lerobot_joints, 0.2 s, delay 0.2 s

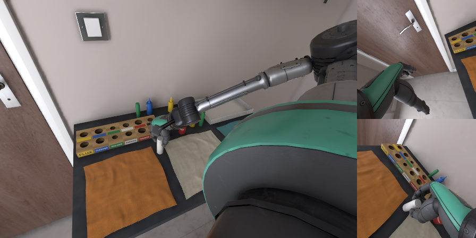R joints 12 108 -37 130 39 -34 74, 397 -370 65, 0 0 -100, 100 -9 0, 22, tips 16 27 124, 24 64 125, 6 64 125, -10 40 67, -21 39 60. L joints 73 39 -65 124 43 -98 71, 461 64 192, 0 0 -100, -100 0 0, 96, tips 15 12 123, 21 -106 124, 4 -106 125, -13 -107 122, -28 -104 102. Torso joints 258. Base. Head -50 35. Camera 104 -68 522, 45 -63 -63, -76 -64 8
{"right_j1.pos": 11.9, "right_j2.pos": 107.9, "right_j3.pos": -37.2, "right_j4.pos": 130.2, "right_j5.pos": 38.9, "right_j6.pos": -33.8, "right_j7.pos": 73.9, "right_grip.pos": 23, "right_thumb_x.pos": 15.5, "right_thumb_y.pos": 26.6, "right_thumb_z.pos": 124.2, "right_index_x.pos": 23.8, "right_index_y.pos": 63.8, "right_index_z.pos": 125.2, "right_middle_x.pos": 6.4, "right_middle_y.pos": 63.5, "right_middle_z.pos": 125.1, "right_ring_x.pos": -9.7, "right_ring_y.pos": 40.4, "right_ring_z.pos": 66.6, "right_little_x.pos": -21.0, "right_little_y.pos": 39.1, "right_little_z.pos": 60.0, "left_j1.pos": 72.8, "left_j2.pos": 38.6, "left_j3.pos": -65.1, "left_j4.pos": 123.7, "left_j5.pos": 43.1, "left_j6.pos": -98.2, "left_j7.pos": 71.0, "left_grip.pos": 100, "left_thumb_x.pos": 15.1, "left_thumb_y.pos": 12.0, "left_thumb_z.pos": 123.1, "left_index_x.pos": 21.1, "left_index_y.pos": -105.7, "left_index_z.pos": 124.2, "left_middle_x.pos": 4.0, "left_middle_y.pos": -106.2, "left_middle_z.pos": 125.3, "left_ring_x.pos": -12.5, "left_ring_y.pos": -106.9, "left_ring_z.pos": 121.6, "left_little_x.pos": -28.1, "left_little_y.pos": -104.4, "left_little_z.pos": 102.2, "t1.pos": 258.5, "forward.pos": 0.0, "left.pos": 0.0, "turn_left.pos": 0.0, "pan.pos": -50.3, "tilt.pos": 35.4}

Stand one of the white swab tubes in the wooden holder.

{"right_j1.pos": 11.9, "right_j2.pos": 107.9, "right_j3.pos": -37.2, "right_j4.pos": 130.3, "right_j5.pos": 38.9, "right_j6.pos": -33.8, "right_j7.pos": 73.9, "right_grip.pos": 6, "right_thumb_x.pos": 15.3, "right_thumb_y.pos": 34.4, "right_thumb_z.pos": 122.5, "right_index_x.pos": 23.1, "right_index_y.pos": 60.3, "right_index_z.pos": 124.6, "right_middle_x.pos": 6.5, "right_middle_y.pos": 59.9, "right_middle_z.pos": 124.3, "right_ring_x.pos": -9.7, "right_ring_y.pos": 40.4, "right_ring_z.pos": 63.6, "right_little_x.pos": -21.0, "right_little_y.pos": 39.1, "right_little_z.pos": 58.0, "left_j1.pos": 72.8, "left_j2.pos": 38.6, "left_j3.pos": -65.1, "left_j4.pos": 123.7, "left_j5.pos": 43.1, "left_j6.pos": -98.2, "left_j7.pos": 71.0, "left_grip.pos": 100, "left_thumb_x.pos": 15.1, "left_thumb_y.pos": 12.0, "left_thumb_z.pos": 123.1, "left_index_x.pos": 21.1, "left_index_y.pos": -105.7, "left_index_z.pos": 124.2, "left_middle_x.pos": 4.0, "left_middle_y.pos": -106.2, "left_middle_z.pos": 125.3, "left_ring_x.pos": -12.5, "left_ring_y.pos": -106.9, "left_ring_z.pos": 121.6, "left_little_x.pos": -28.1, "left_little_y.pos": -104.4, "left_little_z.pos": 102.2, "t1.pos": 258.5, "forward.pos": 0.0, "left.pos": 0.0, "turn_left.pos": 0.0, "pan.pos": -50.2, "tilt.pos": 35.4}
